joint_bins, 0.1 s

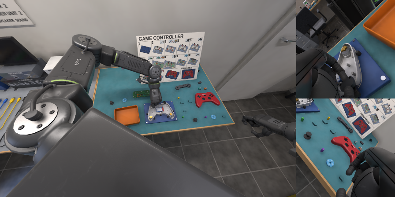R joints 90 86 -104 118 97 -42 -24, 429 -302 122, 0 0 -100, 65 76 0, 15, tips 14 20 91, 14 59 91, 5 37 63, -8 34 56, -17 33 50. L joints 84 44 -113 101 121 -65 -101, 378 145 30, 0 0 -100, 80 60 0, 5, tips 15 -26 90, 15 -49 92, 6 -38 54, -9 -35 48, -18 -35 44. Torso joints 764. Base. Head 29 59. Camera 113 32 569, 45 25 -85, 48 -88 0

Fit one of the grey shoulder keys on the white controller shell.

128 128 128 128 128 128 128 48 128 128 128 128 128 128 128 128 128 128 128 128 128 128 128 128 128 128 127 128 128 127 0 128 128 128 128 128 128 128 128 128 128 128 128 128 128 128 128 128 128 128 128 128
